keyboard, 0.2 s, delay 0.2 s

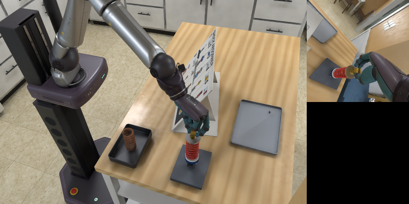R 78 704 547, -11 96 -25, 91 0 -40, 12, tips 12 38 123, 26 68 124, 8 62 126, -10 43 56, -22 42 51. Base. Camera 930, -5 71 70, 100 7 0

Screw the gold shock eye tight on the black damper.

> d1 e8 x12
